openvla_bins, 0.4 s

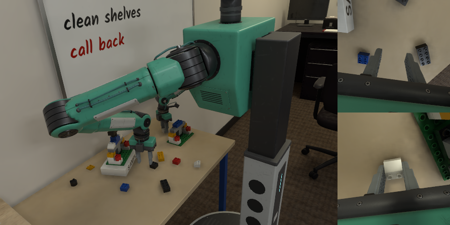R -24 106 1626, 7 90 42, 55 32 -77, 31. L -109 220 1193, 6 90 44, 97 6 -25, 44. Base. Camera 817, -6 -90 -43

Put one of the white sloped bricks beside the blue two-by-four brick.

156 80 99 127 104 117 48 128 128 128 128 128 128 102 128 128 128
